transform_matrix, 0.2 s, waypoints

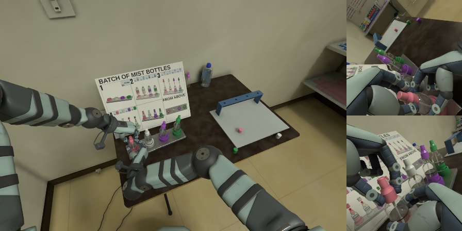R 496 183 56, 73 63 -24, 65 -76 0, 26, tips 14 20 104, 19 57 105, 6 58 105, -8 37 46. L 495 182 103, 1 1 -100, -40 91 0, 13, tips 13 -25 104, 20 -52 106, 5 -51 105, -8 -36 47. Base. Head 0 48. Camera 134 3 661, 67 0 -75, 0 -100 0
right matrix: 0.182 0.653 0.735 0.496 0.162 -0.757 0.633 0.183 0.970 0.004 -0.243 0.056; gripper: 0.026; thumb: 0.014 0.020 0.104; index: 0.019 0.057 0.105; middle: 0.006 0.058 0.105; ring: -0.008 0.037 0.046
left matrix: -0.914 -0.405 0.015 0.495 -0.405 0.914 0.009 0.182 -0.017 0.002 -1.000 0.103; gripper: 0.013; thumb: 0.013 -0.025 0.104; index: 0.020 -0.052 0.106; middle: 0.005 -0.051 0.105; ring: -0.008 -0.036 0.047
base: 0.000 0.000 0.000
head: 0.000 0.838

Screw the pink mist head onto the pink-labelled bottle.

right matrix: 0.183 0.660 0.729 0.495 0.165 -0.752 0.639 0.182 0.969 0.004 -0.246 0.056; gripper: 0.012; thumb: 0.016 0.044 0.095; index: 0.019 0.047 0.102; middle: 0.004 0.047 0.100; ring: -0.008 0.035 0.048
left matrix: -0.913 -0.408 0.014 0.494 -0.408 0.913 0.009 0.182 -0.017 0.003 -1.000 0.103; gripper: 0.000; thumb: 0.011 -0.047 0.096; index: 0.018 -0.037 0.100; middle: 0.005 -0.042 0.101; ring: -0.008 -0.035 0.048
head: -0.007 0.834
